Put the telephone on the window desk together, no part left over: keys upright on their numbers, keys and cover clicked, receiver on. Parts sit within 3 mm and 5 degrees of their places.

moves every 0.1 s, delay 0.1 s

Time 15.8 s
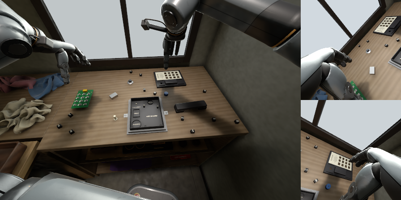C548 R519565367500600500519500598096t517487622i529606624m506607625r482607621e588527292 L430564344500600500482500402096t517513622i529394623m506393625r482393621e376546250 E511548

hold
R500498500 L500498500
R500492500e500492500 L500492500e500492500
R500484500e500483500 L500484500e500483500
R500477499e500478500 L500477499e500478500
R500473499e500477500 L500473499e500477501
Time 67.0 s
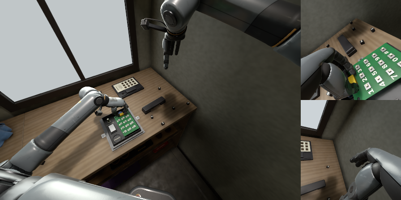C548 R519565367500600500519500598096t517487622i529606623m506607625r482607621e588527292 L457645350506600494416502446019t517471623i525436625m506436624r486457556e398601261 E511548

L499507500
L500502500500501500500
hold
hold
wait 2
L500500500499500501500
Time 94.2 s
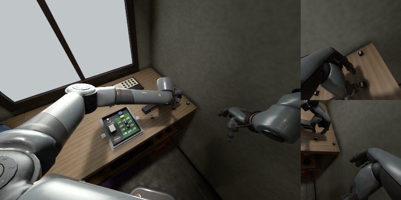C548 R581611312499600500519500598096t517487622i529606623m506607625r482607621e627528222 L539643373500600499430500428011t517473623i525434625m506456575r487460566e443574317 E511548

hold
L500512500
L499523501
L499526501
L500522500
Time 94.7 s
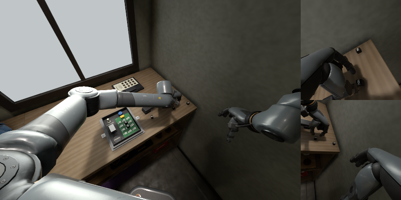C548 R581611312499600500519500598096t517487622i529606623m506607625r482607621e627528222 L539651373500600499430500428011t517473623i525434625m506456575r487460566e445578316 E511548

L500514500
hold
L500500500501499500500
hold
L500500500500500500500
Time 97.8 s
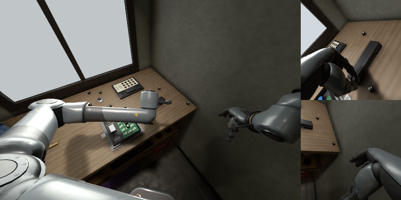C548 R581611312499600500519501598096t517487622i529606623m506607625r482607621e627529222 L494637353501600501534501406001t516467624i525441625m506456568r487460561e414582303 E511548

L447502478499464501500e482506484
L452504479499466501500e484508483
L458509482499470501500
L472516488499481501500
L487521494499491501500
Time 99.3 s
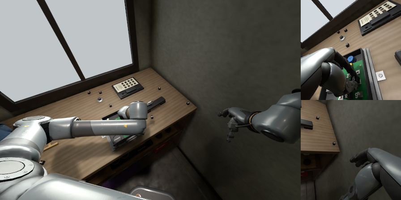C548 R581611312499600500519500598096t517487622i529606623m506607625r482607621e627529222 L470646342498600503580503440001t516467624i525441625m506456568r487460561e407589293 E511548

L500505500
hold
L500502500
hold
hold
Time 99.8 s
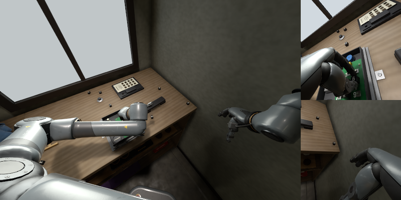C548 R581611312499600500519500598096t517487622i529606623m506607625r482607621e627529222 L470647342499600503580503440001t516467624i525441625m506456568r487460561e407589293 E511548

Lt501496499i500504499r500499499
Lt500499500i500502500r500499500
Lt500501500i500499500r500501500
Lt500502500r500501501
Lt500502500i500498500
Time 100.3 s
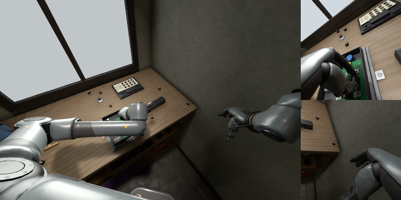C548 R581611312499600500519500598096t517487622i529606623m506607625r482607621e627529222 L470647342499600503580503440003t516468624i525440625m506456568r487460561e407589293 E511548

Lt500503500i500497500
Lt500503500i500497500
Lm500500503r500500502
Lt501500500m500500504r500500504
Lm500500505r500500504
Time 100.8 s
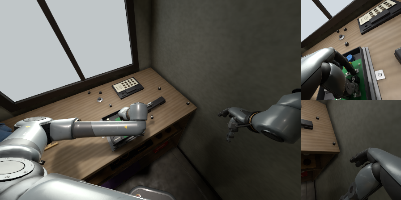C548 R581611312499600500519500598096t517487622i529606623m506607625r482607621e627529222 L470647342499600502580503440008t516471624i525437625m506456570r487460562e407589293 E511548

L500498500r500500503
L500493500m500500502
L500488500r500500501
L500491500m500500501
hold
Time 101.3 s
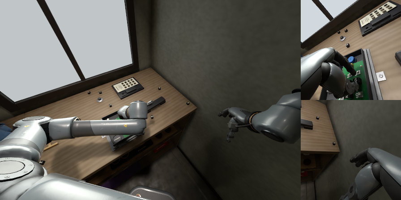C548 R581611312499600500519500598096t517487622i529606623m506607625r482607621e627529222 L470644342499600503580503440008t517471624i525437625m506457574r487460566e407589293 E511548

hold
hold
L504499494499500499500e501498502
L508498490498500499500
L506500493498500499500
L503505497
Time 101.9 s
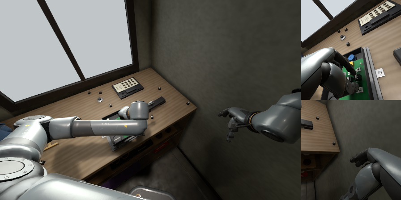C548 R581611312499600500519500598096t517487622i529606623m506607625r482607621e627529223 L472644340500600500580500440008t517471624i525437625m506456575r487460566e408589294 E511548

L500509499
L500511500
L500510499
hold
L500509499498501500500i500498500
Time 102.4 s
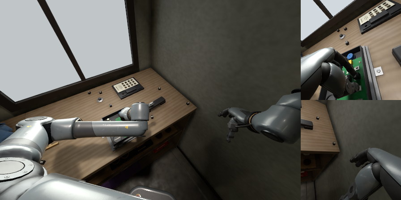C548 R581611312499600500519500598096t517487622i529606623m506607625r482607621e627529223 L472645340500600502580501440007t517471624i525438625m506456575r487460566e408590294 E511548

hold
hold
L499492500t500503500i501495501
L494477504498504500500t500507500i501488501
L480476518499513500500i501491501
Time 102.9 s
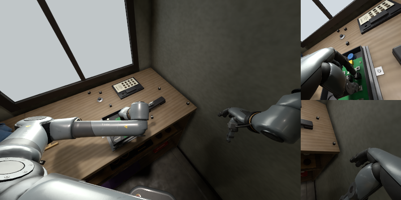C548 R581611312499600500519500598096t517487622i529606623m506607625r482607621e627529223 L471643340500600501579501439010t517472624i525435625m506456575r487460566e408589294 E511548

L465486529499522500500i500496500e461458489
L454494535500527499500i500501500e457451480
L451497538500529499500e462452475
R499500500 L451499539500530500500e470454475
L452499540501530500500
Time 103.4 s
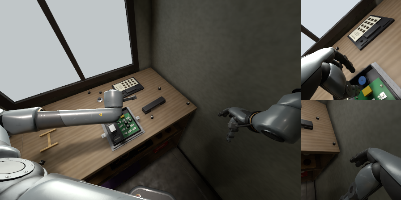C548 R581611312499600500519500598096t517487622i529606623m506607625r482607621e628529222 L448637359499600499541499409018t517477624i526429625m506456575r487460566e388564284 E511548

L452500540501530499500
L453500539500530499500
R500500500 L452499539500530499500
Re500501500 L452499539501529499500e503484507
L459499534501524500500e506487513
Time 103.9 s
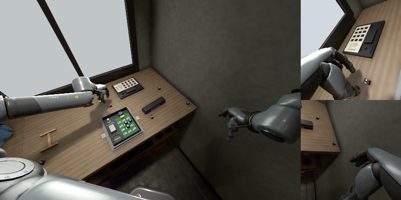C548 R581611312499600500519500598096t517487622i529606623m506607625r482607621e627529223 L425637377500600498491498400018t517477624i526429625m506456575r487460566e384553280 E511548

L467498528501519500500
L471500524501517500500
L477506519501515500500
L484516514501511500500
L490517508500507500500
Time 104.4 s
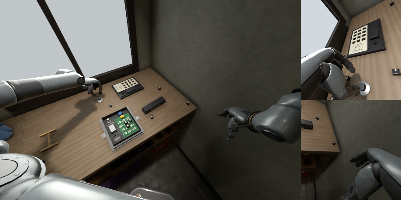C548 R581611312499600500519500598096t517487622i529606623m506607625r482607621e627529222 L409639390500600500459500409018t517477624i526429625m506456575r487460566e388552288 E511548

L496509503
hold
hold
hold
hold
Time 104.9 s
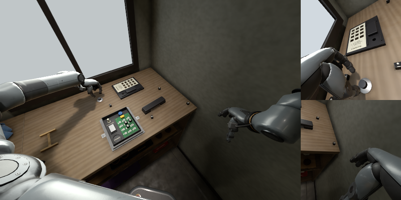C548 R581611312499600500519500598096t517487622i529606623m506607625r482607621e627529223 L407642392500600500456500410018t517477624i526429625m506456575r487460566e390556291 E511548

hold
L499500500
hold
hold
L500502500
L500512500
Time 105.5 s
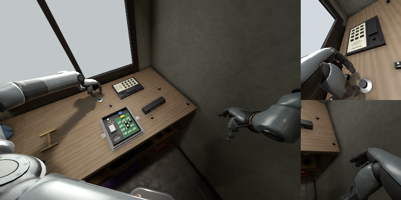C548 R581611312499600500519500598096t517487622i529606623m506607625r482607621e627529222 L407642392500600500456500410018t517477624i526429625m506456575r487460566e391557291 E511548

L501522500
L501526500
L500523500
L500514499
hold
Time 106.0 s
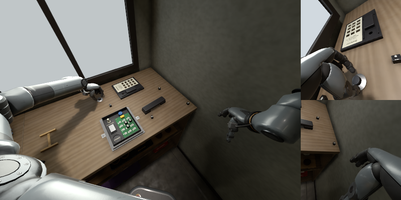C548 R581611312499600500519500598096t517487622i529606623m506607625r482607621e627529222 L407653391500600499455499410018t517477624i526429625m506456575r487460566e393563292 E511548

L500500500
hold
Lt500496500i500503500
Lt500494500i500505500
Lt500494500i500506500
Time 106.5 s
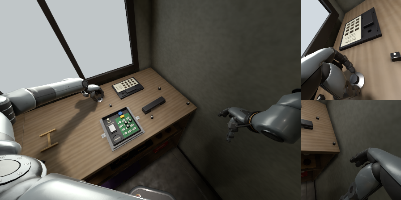C548 R581611312499600500519500598096t517487622i529606623m506607625r482607621e627529222 L407654391500600500456500410016t517476624i526431625m506456575r487460566e393563293 E511548

Lt500495500i500506500
Lt500495500i500506500
Lt500495500i500506500
Lt500496499i499504499
Lt501492497i500507497m500500497r500500498
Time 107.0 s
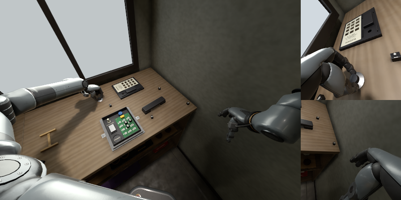C548 R581611312499600500519500598096t517487622i529606623m506607625r482607621e627529222 L407654392500600500456500410007t517471625i525437626m506456575r487460566e393563293 E511548

L500500500i499508497r500500497
L500499500t501490497i499510497m500500497
L500495500m500500497r500500497
L500483500t502490498m500500497r500500497
L501470499500501500500m500500497
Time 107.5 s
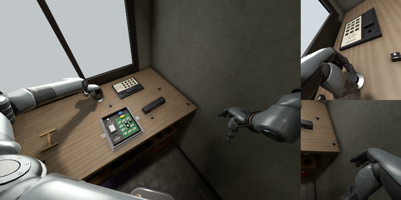C548 R581611312499600500519501598096t517487622i529606623m506607625r482607621e627529222 L407652391500600499456499410006t515469623i525438625m506456570r487460563e392562292 E511548

L504463494500505500500m500500497r500500497e490476490
L508464487500512500500e490477489
L515477475500523500500t503491498m500500497r500499497
L522491465500532500500
L524499461499536500500
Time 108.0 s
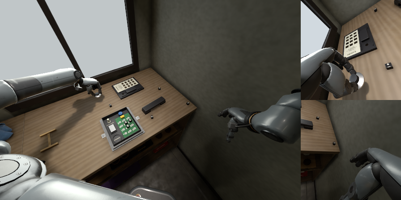C548 R581611312499600500519500598096t517487622i529606623m506607625r482607621e627529223 L411637386499600500440500420006t516469624i525437625m506456567r487460559e388553287 E511548

L525500461499537499500m500499498r500499499
L525500460499537499500
L525500460499537499500
L526500460499537500500e501500502
L526501460499537500500e502498504
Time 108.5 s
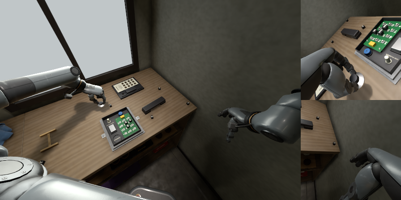C548 R581611312499600500519501598096t517487622i529606623m506607625r482607621e627529223 L426637363499600501402499482007t516469624i525437625m506455564r487458557e386553283 E511548

L525501461499537499500e501501502
L525501460499537499500e502505503
L526501460499537500500e503504505
L526500460499537500500
L526500460499537500500
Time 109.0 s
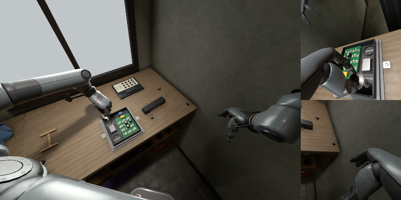C548 R581612312499600500519500598096t517487622i529606623m506607625r482607621e627529223 L438637344499600501409499542007t516469624i525437625m506455564r487458557e386553284 E511548

L525501460499537500500
L525501460499537500500
L524502462500536500500
L520510470500528500500
L514519479499519500500
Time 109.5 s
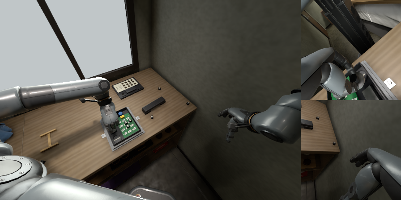C548 R581612312499600500519501598096t517487622i529606623m506607625r482607621e627529223 L453638321500600501462499593007t516469624i525437625m506455564r487458557e390559289 E511548

R500500500 L507524489499510500500e508514508
L502523496
L500514500
L500505500500500500500
hold
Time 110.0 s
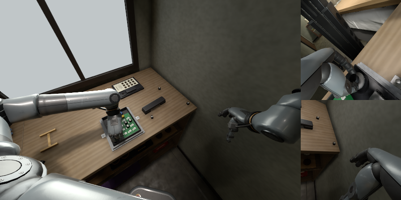C548 R581611312499600500519500598096t517487622i529606623m506607625r482607621e627529222 L456648317500600500474500597007t516469624i525437625m506455564r487458557e392564291 E511548

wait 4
L500499500
hold
hold
hold
L500503500501500500500
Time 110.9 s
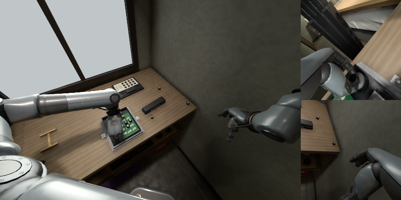C548 R581611312499600500519500598096t517487622i529606623m506607625r482607621e627529222 L456648317500600500474500597007t516469624i525437625m506455564r487458557e392564291 E511548

L500506500
L500506500
L500505500
L500505500
L500505500
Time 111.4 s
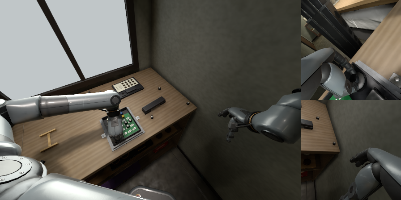C548 R581611312499600500519500598096t517487622i529606623m506607625r482607621e627529222 L456650317500600501474499597007t516469624i525437625m506455564r487458557e393565291 E511548

L500504500
Lt504491498i499511497r500499499
hold
hold
Lt501495499i499505499
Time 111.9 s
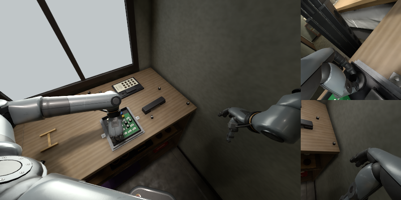C548 R581611312499600500519500598096t517487622i529606623m506607625r482607621e627529222 L456651317500600501474499597007t517470624i525438625m506455564r486457556e393566292 E511548

Lt499500500i500499500r500501501
Lt499501500i500499500
Lt500501500i500498500
Lt500502500i500498500
Lt500502500i500497500
L500500500t500503500i500496500
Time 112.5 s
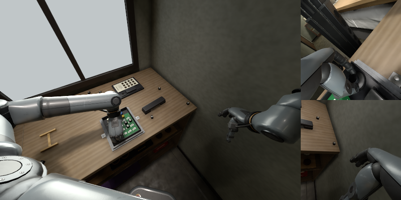C548 R581611312499600500519500598096t517487622i529606623m506607625r482607621e627529222 L456652317500600501474499597011t516473624i525435625m506455564r487458557e393566291 E511548

hold
Lt500501500i500496500
hold
L500495499i500496500
L500487499
L501480499
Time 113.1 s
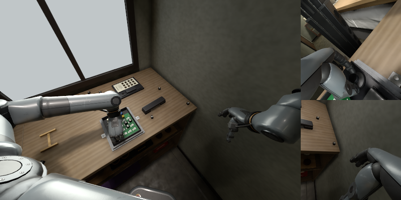C548 R581611312499600500519501598096t517487622i529606623m506607625r482607621e627529222 L456651317500600501474499597014t516475624i525433625m506455564r487458557e393565291 E511548

L501475500i500501500m500501504r500501503
L499475500t501499500i500503500m500500506r500501505
L500477500m500500506r500502506
L500484500i500502500m500500506r500501506
L500493500m500500505
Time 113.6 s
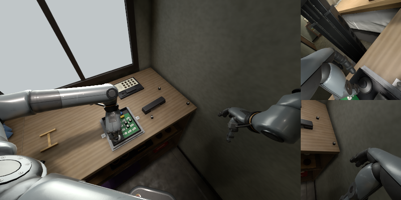C548 R581611312499600500519500598096t517487622i529606623m506607625r482607621e627529222 L456638317500600501474499597013t517474624i525433625m506456570r487460563e390558290 E511548

Lm500500504r500500503
L500500500m500500502
hold
L500496500
L500489500
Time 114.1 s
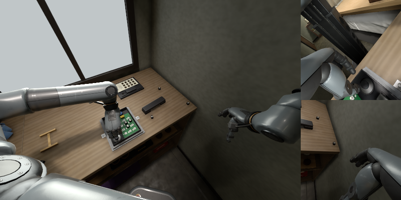C548 R581611312499600500519500598096t517487622i529606623m506607625r482607621e627529222 L456636317500600501474499597013t517474624i525434625m506456575r487460567e390558290 E511548

L500488500
L500494500
hold
hold
B500500504
B500500514
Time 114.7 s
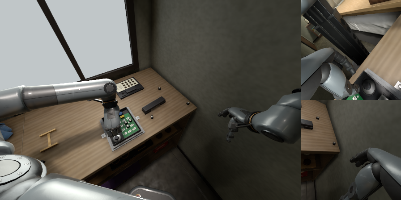C548 R581611312499600500519500598096t517487622i529606623m506607625r482607621e627529222 L456633317500600501474499597013t517474624i525434625m506456575r487460567e390557289 E511548

B500500529
L499500500 B500500544
R498500501 L498500500 B500500556
B500500565
B500500570
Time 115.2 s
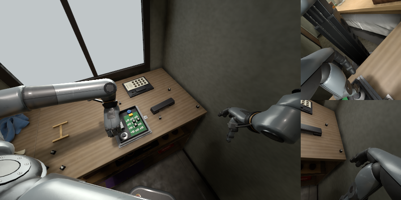C548 R581611312499600500519500598096t517487622i529606623m506607625r482607621e627529222 L456633318499600501474499597013t517474624i525434625m506456575r487460567e390557290 E511548

R499499500 L499500499 B500500573
B500500573
B500500569
B500500562
B500500552
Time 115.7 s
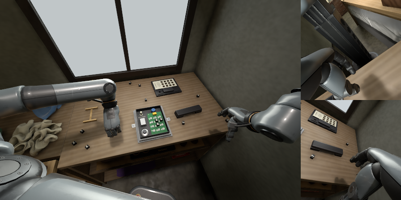C548 R581611312499600500519501598096t517487622i529606623m506607625r482607621e627529226 L456633317500600501474499597013t517474624i525434625m506456575r487460567e388556287 E511548

R501500499 B499500540
L502499500 B499500525
B500500511
R502500499
hold
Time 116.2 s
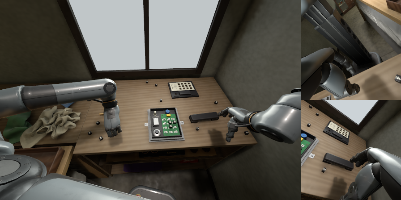C548 R581611312499600500519500598096t517487622i529606623m506607625r482607621e628529223 L456633318500600501474499597013t517474624i525434625m506456575r487460567e390556290 E511548

hold
L500500500
hold
hold
hold
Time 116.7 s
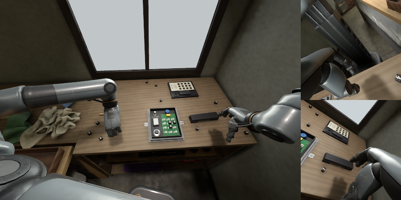C548 R581611312499600500519500598096t517487622i529606623m506607625r482607621e627529222 L456633318500600501474499597013t517474624i525434625m506456575r487460567e390557290 E511548

L484501503t500499500i500501500
L467503507500497500500
L455505509500489500500
L450505510500480500500
L451505510500472500500
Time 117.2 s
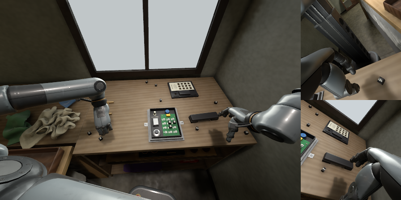C548 R581611312499600500519500598096t517487622i529606623m506607625r482607621e627529222 L438635321499600501459499591011t517473624i525434625m506456575r487460567e385550281 E511548

L454505510500468500500
L456505509500466500500
L458507509500468500500
L470514506500477500500
L483520503500487500500
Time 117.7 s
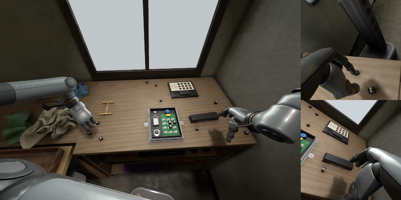C548 R581611312499600500519500598096t517487622i529606623m506607625r482607621e627529222 L417638325499600500418499558011t517473624i525435625m506456575r487460567e381542273 E511548

L494514501500495500500
L499505501
hold
hold
hold
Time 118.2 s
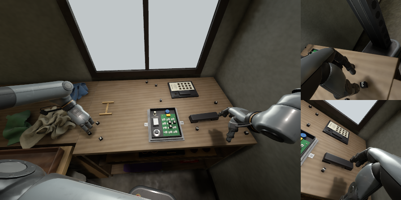C548 R581611312499600500519500598096t517487622i529606623m506607625r482607621e627529222 L414643326499600500414499552011t517473624i525435625m506456575r487460567e381543272 E511548

hold
L499511500
L499523500
L499527500
L499524501e502514509
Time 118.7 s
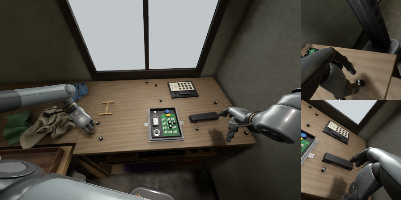C548 R581611312499600500519500598096t517487622i529606623m506607625r482607621e627529222 L414649326499600500414499552011t517473624i525435625m506456575r487460567e381547274 E511548

L500514500
L500504500
hold
hold
Lt500495500i500504500
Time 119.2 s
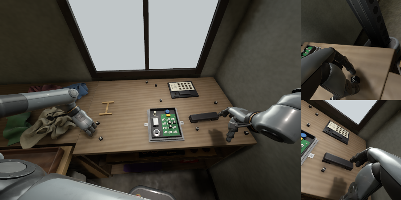C548 R581611312499600500519500598096t517487622i529606623m506607625r482607621e627529223 L413654326499600500414499552011t517473624i525435625m506456575r487460567e382550276 E511548

Lt499493500i499506500
Li499506500
Lt500494499i500506499
Li500503499
Lt501495498i500505498m500500499r500499499
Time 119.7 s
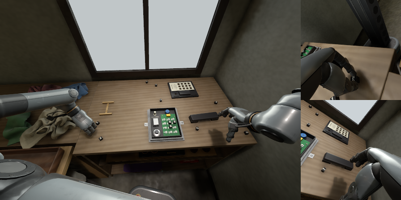C548 R581611312499600500519500598096t517487622i529606623m506607625r482607621e627529222 L414654326499600500414499552002t516466624i525440625m506456575r487460567e382550276 E511548

Lt501494498i500506498m500500497r500500497
L500498500
L500494500t501495499m500500497r500500497
L500482500m500500497r500500497
L501470500
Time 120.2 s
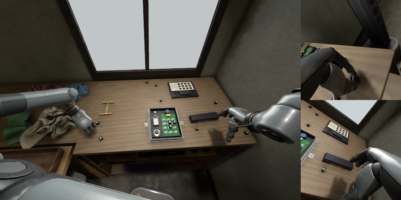C548 R581611312499600500519501598096t517487622i529606623m506607625r482607621e627529222 L414651326499600500414499552001t516466624i525441625m506456570r487460562e382548275 E511548

L508463501500501500500
L519464503499503500500m500500498r500499499
L537477507499506499500
L552492509499508499500
L560499510500508500500
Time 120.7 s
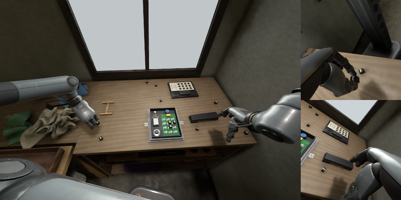C548 R581611312499600500519500598096t517487622i529606623m506607625r482607621e627529223 L429637329500600500419500558001t516466624i525441625m506456568r487459561e382545276 E511548

L561500511500509500500
L562499510500509500500e518527532
L561499510501509500500e523525534
L561500510501508500500e527524534
L561500510500508499500
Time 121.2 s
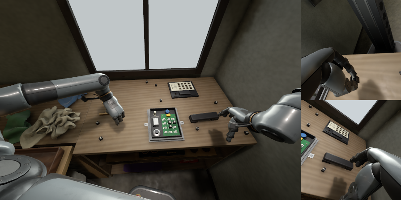C548 R581611312499600500519500598096t517487622i529606623m506607625r482607621e627529222 L462637335499600500429500571001t516466624i525441625m506456568r487459561e393559293 E511548

L561500510500509499500
L561500510501509500500
L561500510501509500500
L561499510500509500500e551512528
L561499510500508499500e555508525
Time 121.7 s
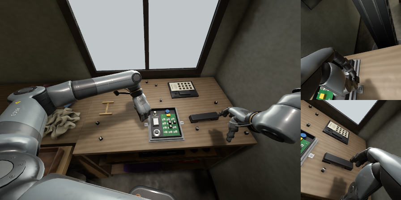C548 R581611312499600500519500598096t517487622i529606623m506607625r482607621e627529222 L492637340499600499441500581001t516466624i525441625m506456568r487459561e411569308 E511548

L561500510501508499500e559506521
L560500510501509500500e564504516
L560500510501509500500e568501511
L556502509501508499500e568498505
L549506508501507499500
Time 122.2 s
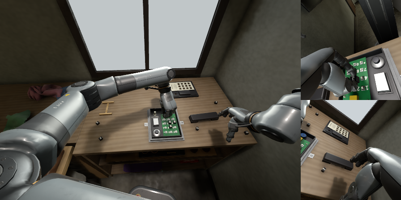C548 R581611312499600500519501598096t517487622i529606623m506607625r482607621e627529222 L528637346499600499456501590001t516466624i525441625m506456568r487459561e453572318 E511548

L532514505501505499500
L514520503
L503515502
hold
hold
